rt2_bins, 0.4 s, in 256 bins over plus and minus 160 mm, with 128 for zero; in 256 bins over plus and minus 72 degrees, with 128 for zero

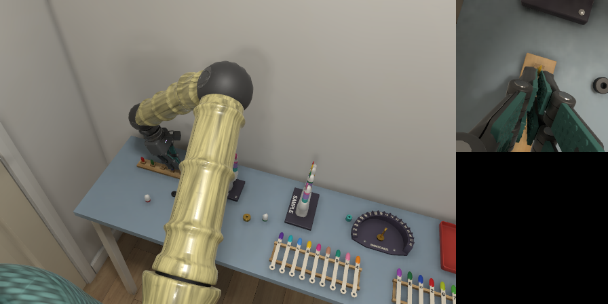R 787 -83 836, -2 -34 -94, -97 24 -7, 3. Base. Camera -42 -338 1824, 67 5 -74, 8 -100 0

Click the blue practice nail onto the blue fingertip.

0 127 120 169 130 127 161 255 128 128 128
